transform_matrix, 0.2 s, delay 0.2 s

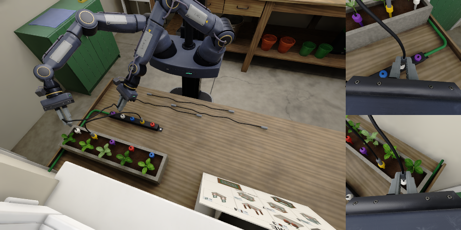R 722 -361 168, 54 47 -70, 66 -75 1, 11. L 548 -210 105, 62 -35 -70, -51 -86 -2, 11. Base. Camera 913 250 776, -50 -22 -84, -32 94 -6
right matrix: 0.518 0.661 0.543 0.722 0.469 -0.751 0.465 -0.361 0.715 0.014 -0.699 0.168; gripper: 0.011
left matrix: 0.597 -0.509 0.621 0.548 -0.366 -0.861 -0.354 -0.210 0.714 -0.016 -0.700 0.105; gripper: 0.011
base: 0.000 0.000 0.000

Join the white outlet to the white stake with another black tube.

right matrix: 0.511 0.647 0.565 0.721 0.437 -0.762 0.477 -0.360 0.740 0.003 -0.673 0.146; gripper: 0.000
left matrix: 0.587 -0.493 0.642 0.552 -0.333 -0.870 -0.364 -0.210 0.738 -0.001 -0.675 0.084; gripper: 0.000
